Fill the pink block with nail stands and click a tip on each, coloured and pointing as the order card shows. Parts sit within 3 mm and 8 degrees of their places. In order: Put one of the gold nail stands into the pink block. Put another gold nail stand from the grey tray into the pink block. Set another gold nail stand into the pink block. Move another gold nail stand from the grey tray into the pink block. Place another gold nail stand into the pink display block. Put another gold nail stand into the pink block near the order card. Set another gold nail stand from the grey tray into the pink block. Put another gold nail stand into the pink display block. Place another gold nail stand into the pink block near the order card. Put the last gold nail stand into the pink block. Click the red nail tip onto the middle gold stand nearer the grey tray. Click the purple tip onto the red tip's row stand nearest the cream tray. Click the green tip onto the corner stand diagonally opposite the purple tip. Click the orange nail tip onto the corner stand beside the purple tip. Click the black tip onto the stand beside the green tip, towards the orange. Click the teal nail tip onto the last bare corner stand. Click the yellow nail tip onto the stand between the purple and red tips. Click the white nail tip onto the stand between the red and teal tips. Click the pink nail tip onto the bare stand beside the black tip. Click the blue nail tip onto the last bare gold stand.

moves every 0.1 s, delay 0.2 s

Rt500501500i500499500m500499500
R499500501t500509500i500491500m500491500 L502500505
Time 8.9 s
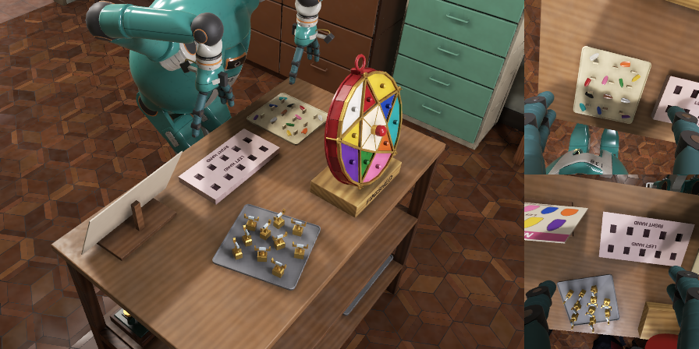C543 R471703524500600500548500588126t500425646i512574647m488574647e406657559 L534718606500600500452501412126t500575645i512426647m488426647e560674674

R498500503t500512500i500488500m500488500 L504500512
R497500504t500511499i500489499m500489499 L508500523
R497500505t500508499i500490499m500490499 L512500534
R497500506t500506500i500489500m500489500 L516500545
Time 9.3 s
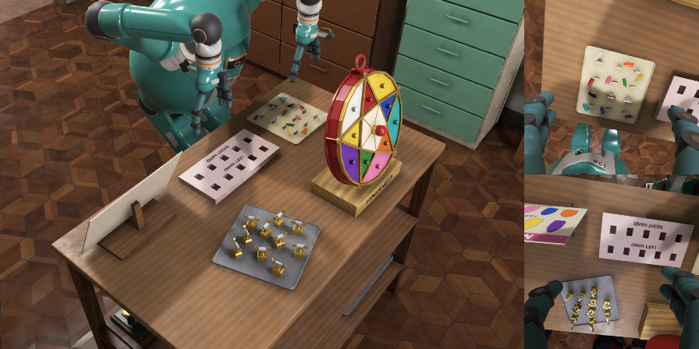C543 R470703525500600500548500588105t500438646i512560647m488560647e405657559 L537718613501600500452500412126t500575645i512426647m488426647e563674679

R496500506t500506500i500488500m500488500 L518500552
R495500507t500506500i500488500m500488500 L520499556
R494500508t500507500i500488500m500488500e493502503 L520500558
R493500508t500508500i500488500m500488500e492504501 L520500558e506502561
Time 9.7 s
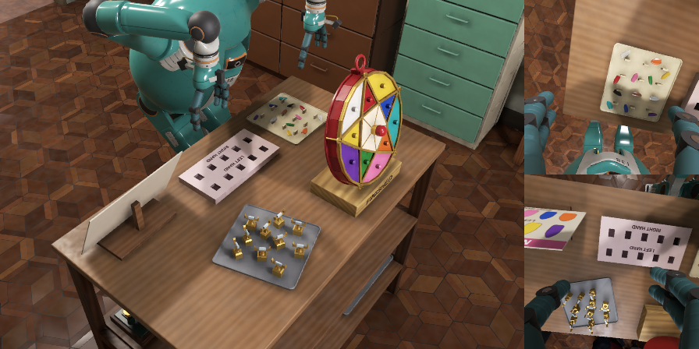C543 R468703528500600500548500588084t500445646i512546646m488546646e403656562 L545718636501600500452500412126t500575645i512426647m488426647e572676700

R493500509t500509500i500488500m500488500e492504502 L520500557e500502562
R493500510t500509500i500488500m500488500e491503503 L520499557
R492500510t500509500i500488500m500488500e491504503 L520500558
R492500510t500509500i500488500m500488500e491504504 L520500557
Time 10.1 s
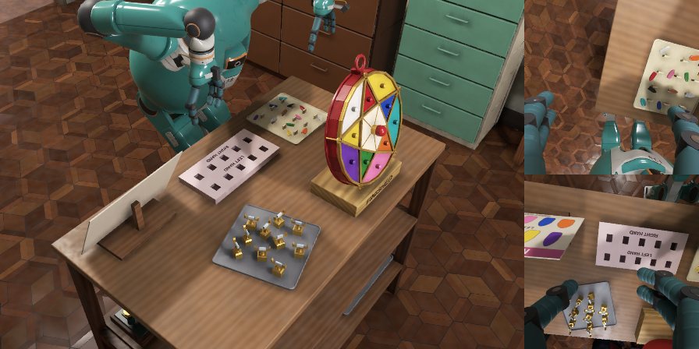C543 R466703532500600500548500588062t500455646i512534647m488534647e399658563 L553718658500600500452500412126t500575645i512426647m488426647e573678728

R493500510t500511500i500488500m500488500e492504504 L519500557
R493499510t500512500i500490500m500490500e492504503 L520499557
R493500509t500512500i500495500m500495500e492504502 L520500557
R494500508t500512500i500496500m500496500e493504501 L519500555
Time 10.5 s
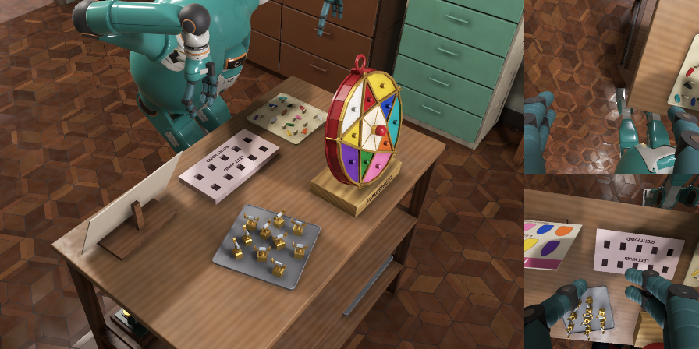C543 R462703537500600500548500588033t500469646i512519647m488519647e395660565 L563718687500600500452500412126t500575645i512426647m488426647e563680755

R495500507t500509500i500499500m500499500e494505501 L519500552
R495501507t500510497i500490497m500490497e495504502 L516500545500500499500
R495500506t500504500i500499500m500499500 L512500534
R496500505t500509497i500494498m500494498 L508500523
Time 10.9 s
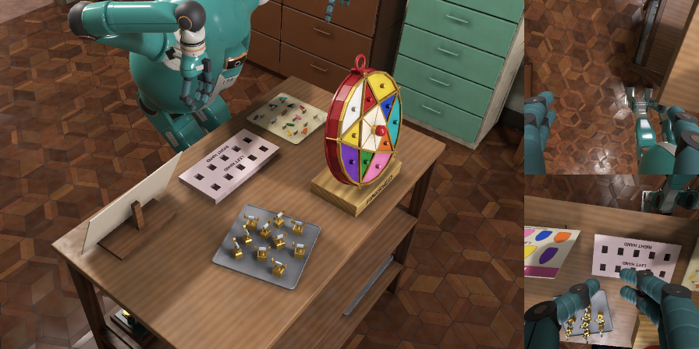C543 R460703540500600500548500588015t500481644i512513646m488513646e392661566 L571718708501600500452500412126t500575645i512426647m488426647e547680774

R497500504t500519492i500488495m500488495 L505500514
R498500504t500499501i500503501m500503501 L504500509
R498500503e498504498 L503500507
R498500502e498505496 L502500505
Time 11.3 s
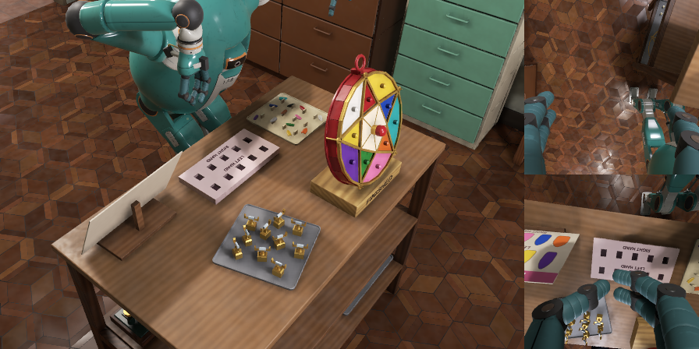C543 R459703542500600500548500588000t500493641i512507643m488507643e390661568 L573718714501600500452500412126t500575645i512426647m488426647e542680778

Re499503498 L501500502
hold
hold
hold
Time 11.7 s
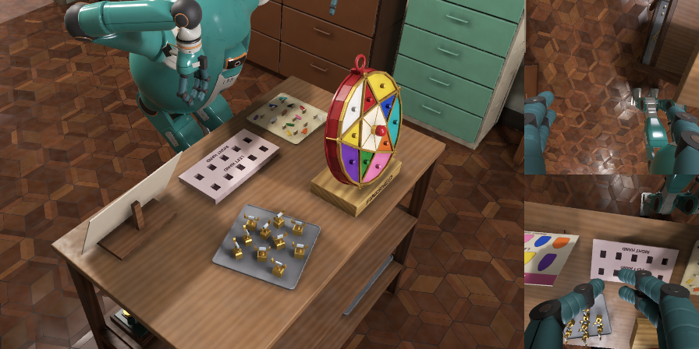C543 R458703543500600500548499588016t500483645i512516646m488516646e390663567 L574718715501600500452500412126t500575645i512426647m488426647e541679779

L500500500 B500498500
B501494500
B501488499
B502482498
B503477498
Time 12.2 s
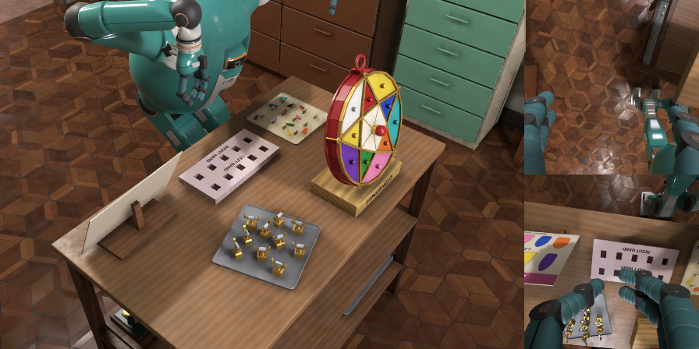C543 R457703541500600500548500588016t500483645i512516647m488516647e389663564 L573718713501600500452500412126t500575645i512426647m488426647e540679777

B503473498
B503470498
B504467498
B504466498
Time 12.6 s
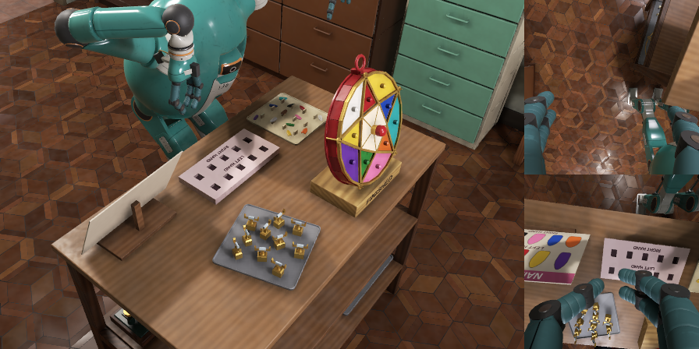C543 R453703531500600500548500588016t500483645i512516647m488516647e384663554 L569718703501600500452500413126t500575645i512426647m488426647e536679765

B504465497
B504466497
B504467498
B504470498
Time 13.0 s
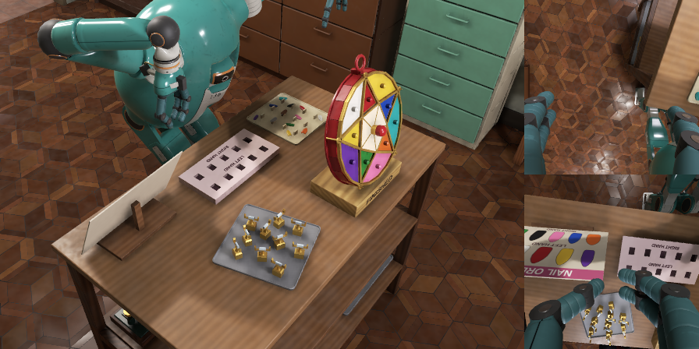C543 R445703515500600500549499587016t500483645i512516647m488516647e377663540 L563718686501600500451501413126t500575645i512426647m488426647e531679750

B503473498
B502478498
B502483499
B502488499
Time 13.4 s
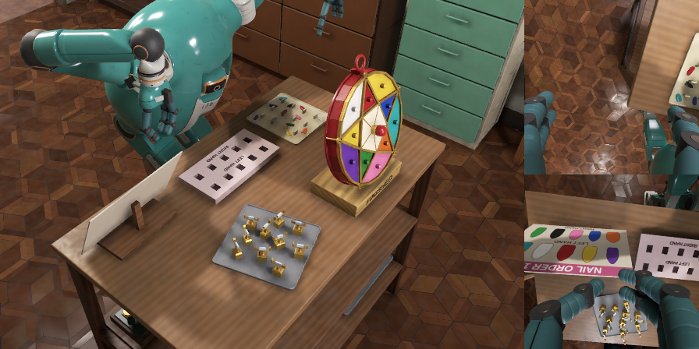C543 R439703504500600501549499587016t500483645i512516647m488516647e371663529 L558718674501600500450501413126t500575645i512426647m488426647e527679739

hold
hold
hold
hold
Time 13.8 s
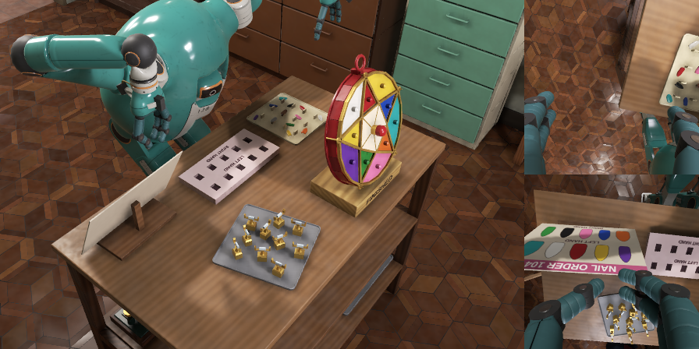C543 R438703500500600501550499587016t500483645i512516647m488516647e370663527 L557718670501600500450501413126t500575645i512426647m488426647e526679735

hold
R501501499
R508502498500499500500
R517504496500498500500
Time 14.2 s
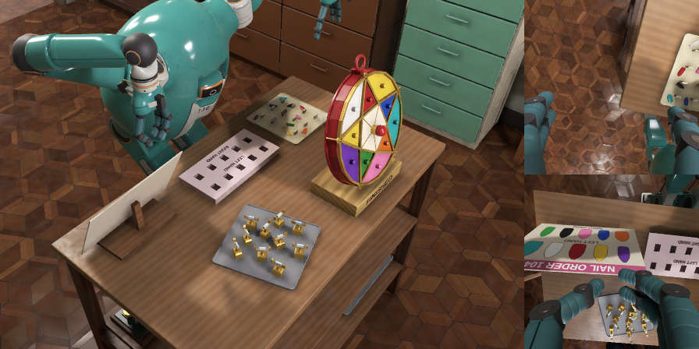C543 R438703501500600501550499587016t500483645i512516647m488516647e370663527 L557718671501600500450501413126t500575645i512426647m488426647e526679736

R527507494500494500500
R534508492500490500500
R539509491500488500500e534521460
R540510490499487500500e539531457
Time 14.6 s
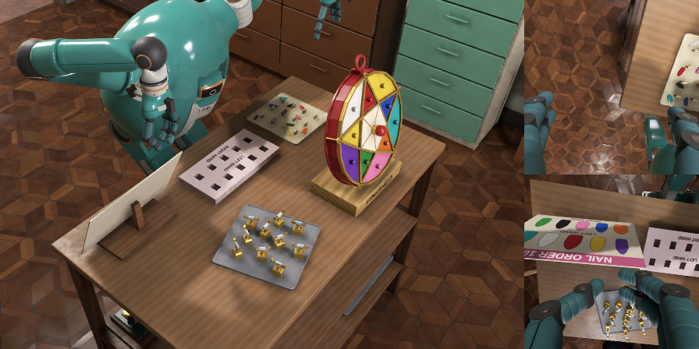C543 R449706499500600501542500591016t500483645i512516647m488516647e379665517 L557718671501600500450501413126t500575645i512426647m488426647e526679736

R535509491500490500500
R527507494500495499500
R515503497
hold
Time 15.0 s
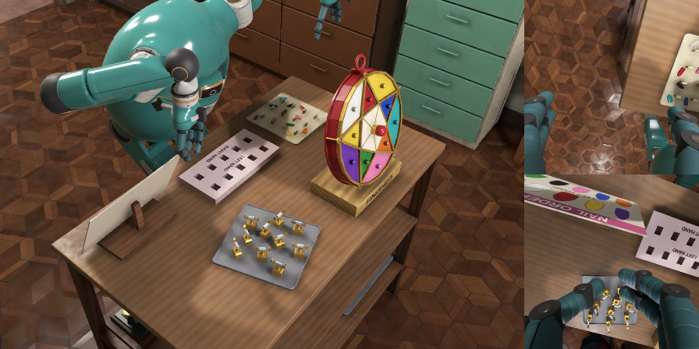C543 R464710495500600501528499596016t500483645i512516647m488516647e395679500 L557718671501600500450501413126t500575645i512426647m488426647e526680736

hold
hold
hold
R501501500
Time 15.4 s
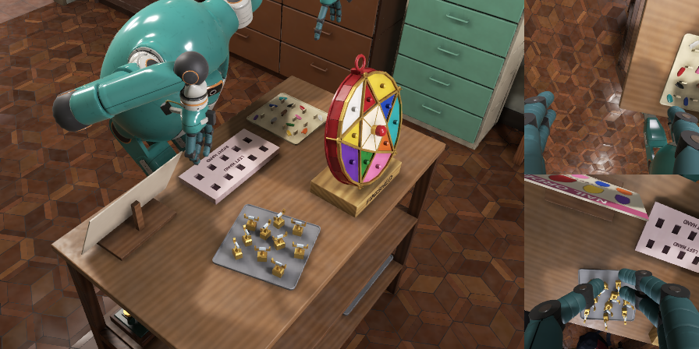C543 R465710495500600500528500596016t500483645i512516647m488516647e397681499 L557718671501600500450501413126t500575645i512426647m488426647e526679736

R502503500
R504505499501500500500
R506507498502500500500
R509510498502501499500e504502498
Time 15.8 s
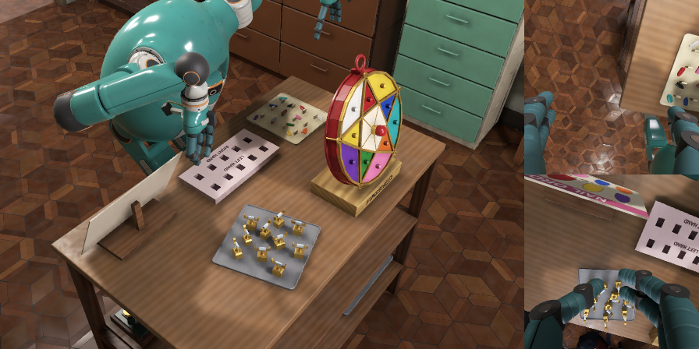C543 R466711494500600501528499596016t500483645i512516647m488516647e398682498 L557718671501600500450500413126t500575645i512426647m488426647e526679736

R511513498503501499500e504502498
R512514499503500499500e506504497
R514516499503500499500e507504497
R517518499502500499500e508503497
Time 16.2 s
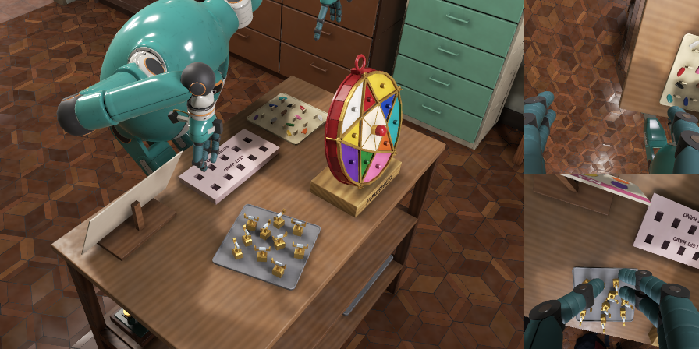C543 R471716494501600505529495596016t500483645i512516647m488516647e400684497 L557718671501600500450501413126t500575645i512426647m488426647e526679736

R518519499502500499500e511504496
R518520500503500499500e512504496
R518522501e511502497
R519521501501500499500e512499498
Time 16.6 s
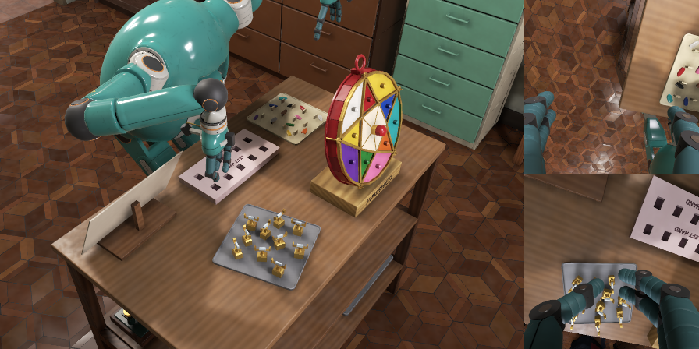C543 R479726494502600509529490595016t500483645i512516647m488516647e405685495 L557718671501600500450501413126t500575645i512426647m488426647e526679736

R519520501e513499498
R518520501e514499498
R516521501e514497499
R515519500499500501500e515497499
